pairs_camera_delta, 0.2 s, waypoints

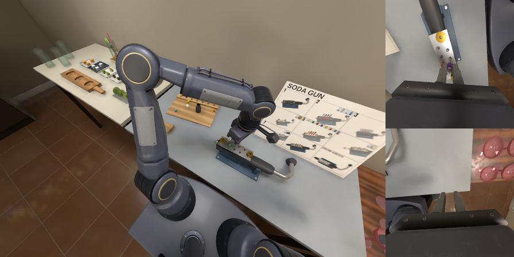R 513 295 327, 0 58 81, 84 44 -32, 20. L 181 59 535, 0 58 81, -81 47 -34, 13. Base. Head 33 54. Camera 620, 0 -58 -81

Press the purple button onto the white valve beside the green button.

R: position x=+0 y=+0 z=+0 | L: position x=+5 y=+16 z=+9 rotation rx=-0.1 ry=+0.4 rz=-0.1 grip=-12 | base forward=+0 left=+0 turn_left=-0.1 | head pan=-0.3 tilt=-0.1
